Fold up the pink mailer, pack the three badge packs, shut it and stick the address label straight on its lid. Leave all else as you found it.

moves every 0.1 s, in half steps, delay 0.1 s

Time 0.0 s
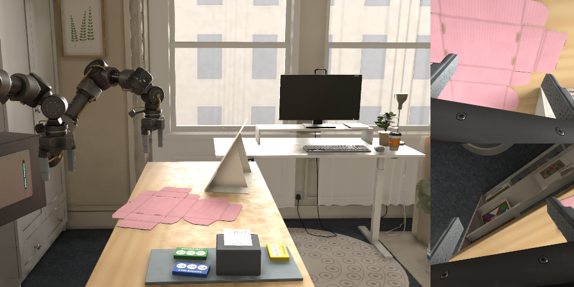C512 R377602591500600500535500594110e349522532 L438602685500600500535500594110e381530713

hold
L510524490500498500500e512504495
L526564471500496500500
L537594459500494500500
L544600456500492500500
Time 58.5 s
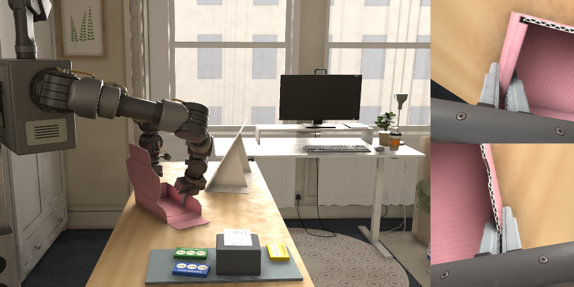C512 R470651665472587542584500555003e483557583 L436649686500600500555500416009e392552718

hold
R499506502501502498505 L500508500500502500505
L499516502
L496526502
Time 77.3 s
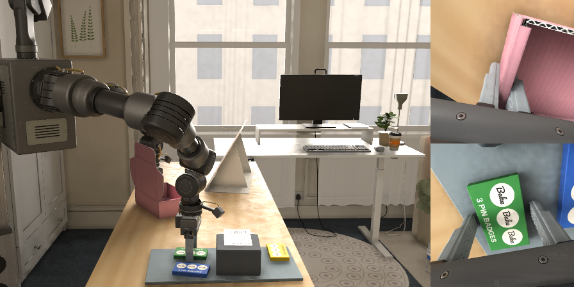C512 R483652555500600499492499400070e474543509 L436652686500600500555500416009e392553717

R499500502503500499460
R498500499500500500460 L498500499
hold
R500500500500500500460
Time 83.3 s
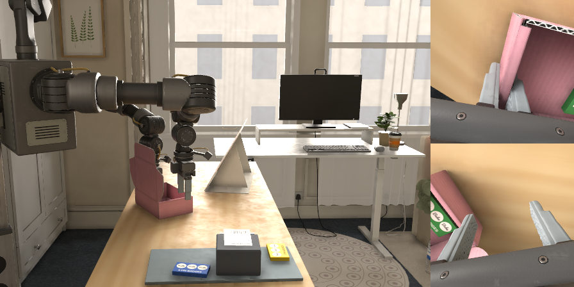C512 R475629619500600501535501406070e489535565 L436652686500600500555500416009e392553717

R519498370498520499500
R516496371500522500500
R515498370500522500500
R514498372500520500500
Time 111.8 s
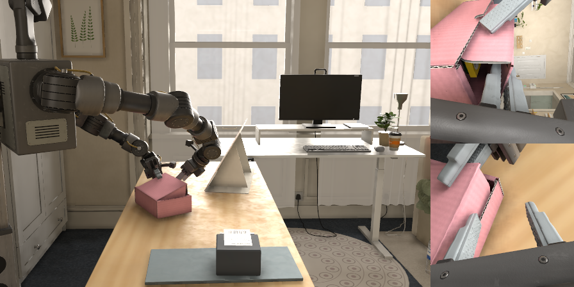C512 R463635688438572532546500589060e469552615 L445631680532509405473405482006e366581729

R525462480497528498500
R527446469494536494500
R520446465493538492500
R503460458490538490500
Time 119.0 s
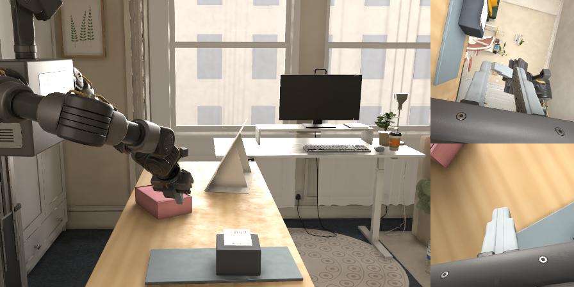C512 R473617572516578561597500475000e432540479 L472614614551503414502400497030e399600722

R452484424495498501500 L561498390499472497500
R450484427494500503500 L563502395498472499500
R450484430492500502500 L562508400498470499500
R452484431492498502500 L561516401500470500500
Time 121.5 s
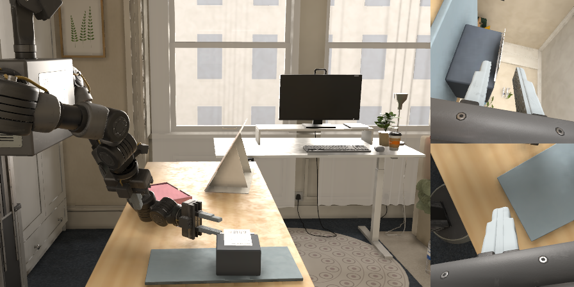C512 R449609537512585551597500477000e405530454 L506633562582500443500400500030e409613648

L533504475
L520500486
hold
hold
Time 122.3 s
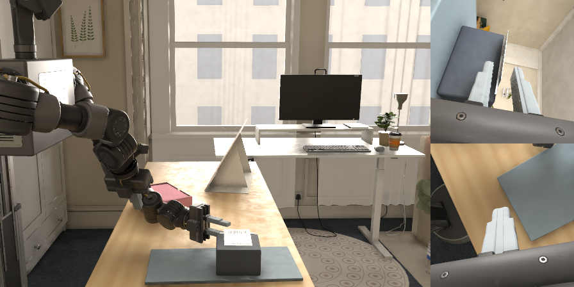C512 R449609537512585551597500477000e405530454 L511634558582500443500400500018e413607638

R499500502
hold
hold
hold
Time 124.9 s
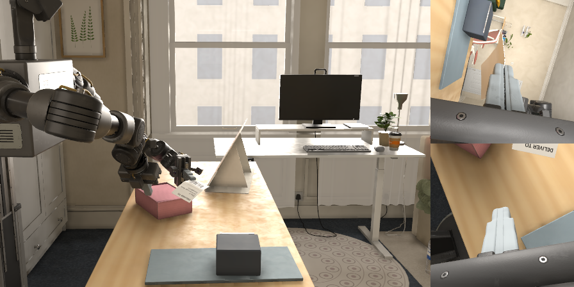C512 R451612578514577562597500477000e430538477 L480614622539508408505400493000e405593726

R504506606511500497500 L447502608501528503500
R503508603511500497500e538532579 L448502606501528503500
R502506605511500497500e536526583 L448500606502530504500
R500506604508500498500e531528587 L450500607502530504500
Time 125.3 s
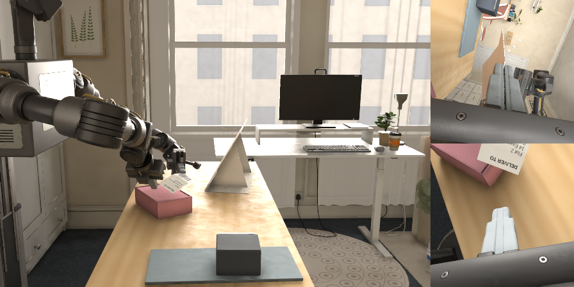C512 R452613601515573567597500477000e440545494 L470615644521510403506401492000e399581738

R499510603508500498500e524536587 L451506606500528504500
R494514603508502498500e519536587 L452512599500526504500
R486522600 L458534584501520503500
R478526598505500499500 L469554563499512502500
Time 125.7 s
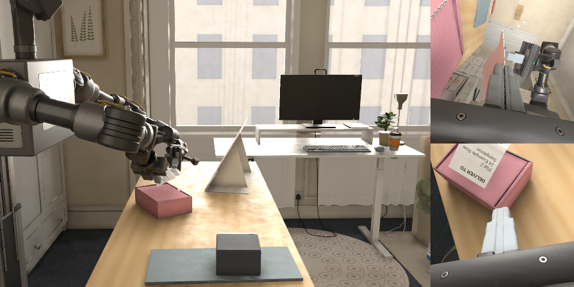C512 R452615622516569571597500477000e446551512 L459616666501511401507401489000e399570745

R471534594 L482562536500506500500
R467538589 L493558517
R464540587 L500552504500502500500
R465540581 L500544500
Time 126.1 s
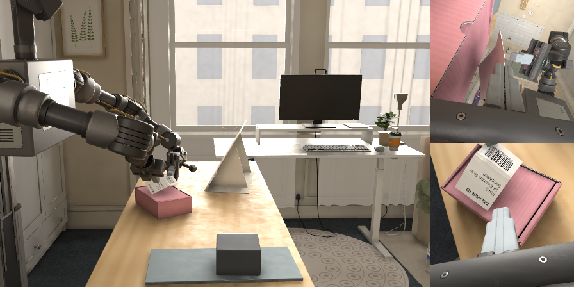C512 R446622643517567572597500477000e447560531 L455627675496511401507401488000e403571742

R477526552 L501524498
R489510519 L500508500
hold
hold
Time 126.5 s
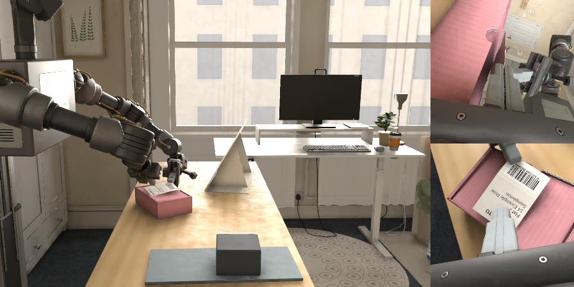C512 R442628654517567572597500477000e445566543 L455633675495511401507401489000e406573739

hold
hold
R500512512499500502500
R498526520498500503500
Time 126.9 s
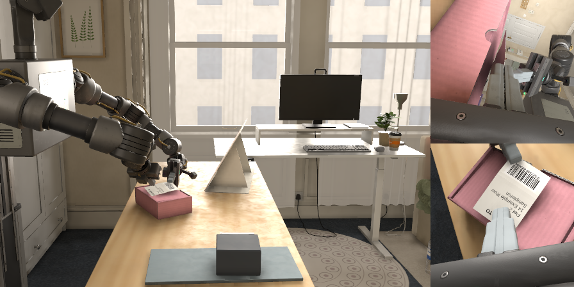C512 R442627654517567572597500477000e445566543 L455633675495511401507401488000e406573739

R496534523498502503500
R497532521498502503500
R498530515
R500530504
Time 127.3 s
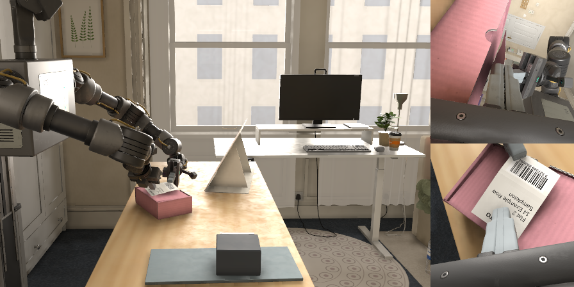C512 R441633659516568571597502476000e443570548 L455633675495511401507401488000e406573739

R498520499
hold
hold
hold
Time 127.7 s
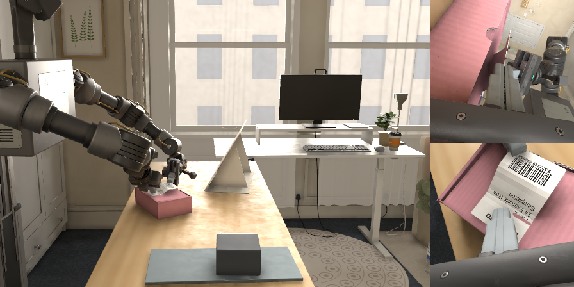C512 R442637660516568572597502476000e441572549 L455633675495511401507401488000e406573739

L503500499500498500512
hold
hold
hold
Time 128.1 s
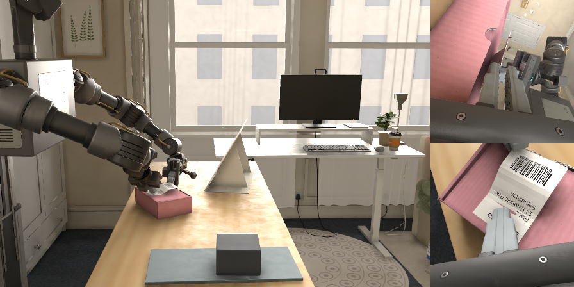C512 R441637659516568572597502476000e441572549 L455633675495512401507401488012e406573739

hold
hold
L506498510
L510496527
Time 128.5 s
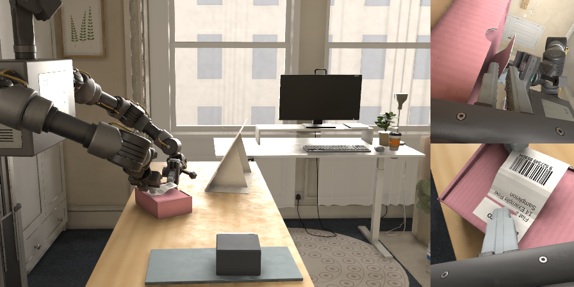C512 R441637659516568572597502476000e441572549 L455633675496511401507401488012e405573739

L516494541
L516494548
R505498503 L514480552500500500528
R514484508 L507452560
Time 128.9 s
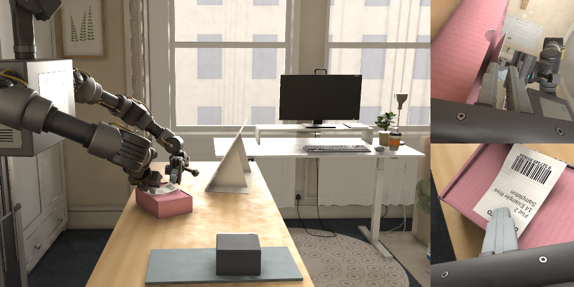C512 R441637659516568572597502476000e441572549 L457632682496511401507401488012e408571739

R526478519 L503432566
R534488529 L501424570
R533508526 L500440556
R521522516 L500470528
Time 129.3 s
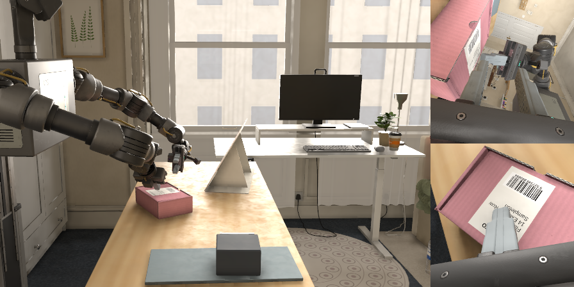C512 R446634663515568571597502476000e442569553 L459620695496512401507401488040e408561744

R509522505
R503512499
R504498500
R512484507
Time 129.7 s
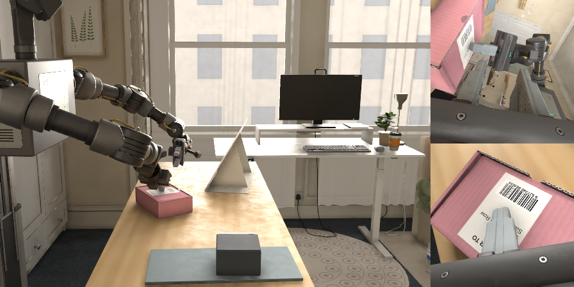C512 R449637665515568572597503477000e441571555 L459616699496512401507401488040e408558745

R525480521
R537492528
R532508525
R518520513
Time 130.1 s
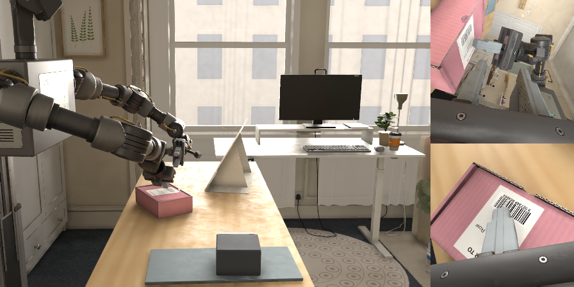C512 R453635668515568571597503476000e441568559 L459617699496511401507401488040e408558745

R507522504
hold
hold
hold
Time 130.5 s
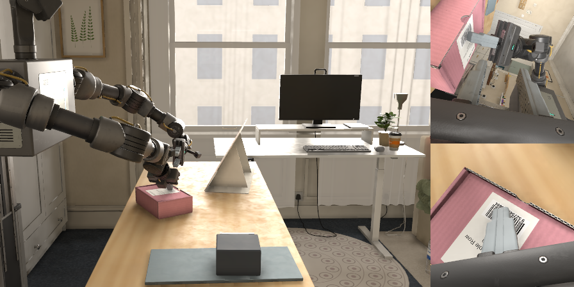C512 R456637671516568572597503477000e440569562 L459616699496512401507401488040e408558745

hold
R504468477499500497540
R508434454500500496540
R511424428500500496540
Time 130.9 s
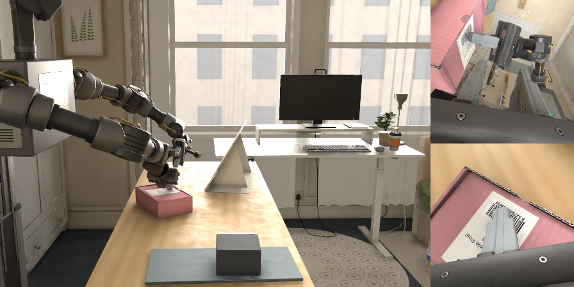C512 R456636669516568571597502477000e441568560 L459617699496511401507401488040e408558745

R511440409496500500540e533446415
R512450399493500500536e527446412
R512454399493500500500e521446411
R510456398492498502500
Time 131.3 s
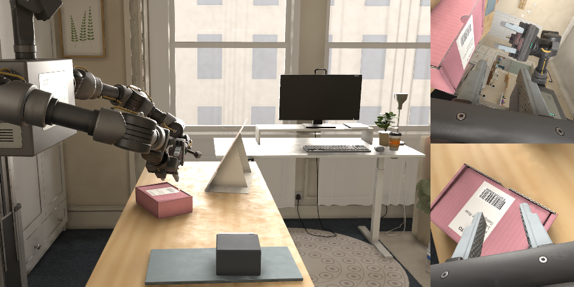C512 R459622653517569570597500476053e447558543 L459616699496511401507401488040e408558745

R511454400494498503500
R510454398492500502500
R509458404
R505472438495500501500
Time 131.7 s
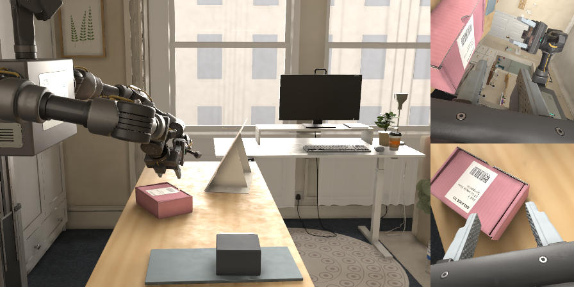C512 R461613632516573567597500476060e449547524 L459617699496511401507401488040e408558745

hold
hold
hold
R501500498
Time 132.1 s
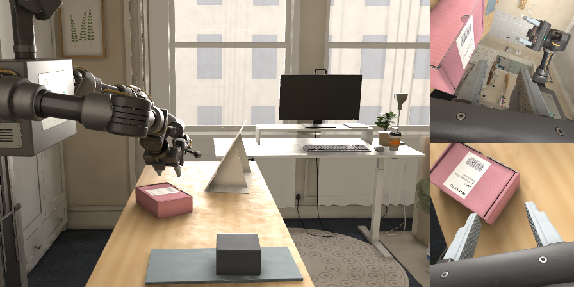C512 R461610624516574565597500476060e449544518 L459616699496512401507401488040e408558745

hold
hold
hold
R499500502
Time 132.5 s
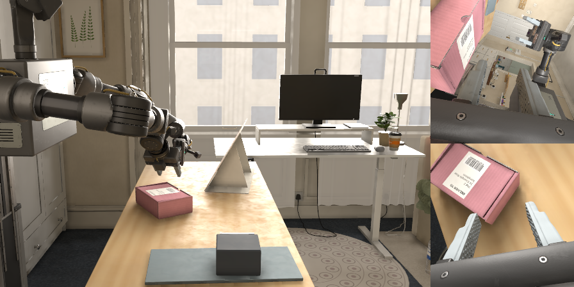C512 R461610624516574565597500476060e448543518 L459616699496512401507401488040e408558745

hold
hold
hold
hold
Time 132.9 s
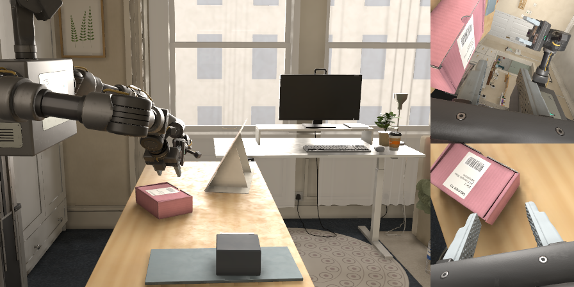C512 R461610624516575565597500476060e449543518 L459617699496511401507401488040e408558745

hold
hold
hold
hold
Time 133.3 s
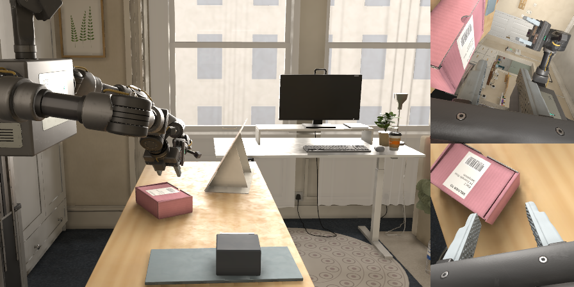C512 R461610624516575565597500476060e449543518 L459616699496511401507401488040e408558745

hold
hold
hold
hold
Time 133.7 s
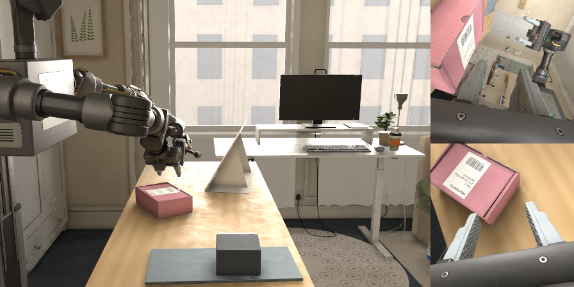C512 R461610624516575565597500476060e449543518 L459617699496511401507401488040e408558745

done
